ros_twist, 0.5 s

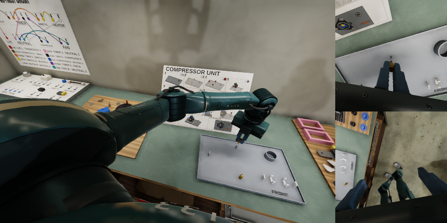R 368 -330 281, -1 0 -100, -57 -82 0, 110. L 572 57 74, 1 0 -100, -5 -100 0, 9. Base. Head 41 41. Camera 93 55 553, 57 49 -66, 65 -76 0

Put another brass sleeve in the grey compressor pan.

right_twist: {linear: {x: 0.000, y: 0.000, z: 0.000}, angular: {x: 0.00, y: 0.00, z: 0.00}}
right_gripper: {position: 0.110}
left_twist: {linear: {x: 0.001, y: -0.001, z: -0.015}, angular: {x: 0.00, y: 0.00, z: 0.00}}
left_gripper: {position: 0.000}
cmd_vel: {linear: {x: 0.000, y: 0.000}, angular: {z: 0.000}}
head: {pan: 0.00, tilt: 0.00}
